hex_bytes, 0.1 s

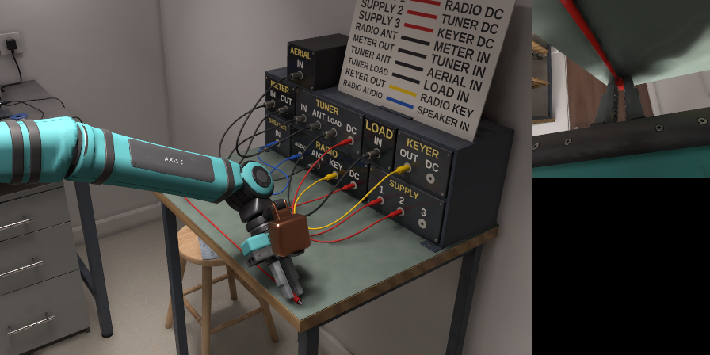R 46 672 860, 39 69 -62, 85 0 53, 11. Camera 688, 0 45 89, 100 1 0

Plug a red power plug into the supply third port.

78085278C7AC8007C3FFB
